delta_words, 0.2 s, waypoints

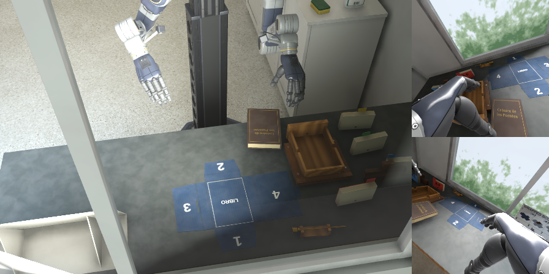R -176 1039 1166, 30 95 -7, 31 -17 -94, 96, tips 15 -12 123, 21 106 124, 4 106 125, -13 107 122, -28 104 102. L 237 1059 1159, -25 96 -15, -42 3 91, 96, tips 15 12 123, 21 -106 124, 4 -106 125, -13 -107 122, -28 -104 102. Base. Camera 1285, -2 74 67, 100 3 0

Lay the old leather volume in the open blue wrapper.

R away 1 tipaway 0 L away 1 tipaway 0 B539464502
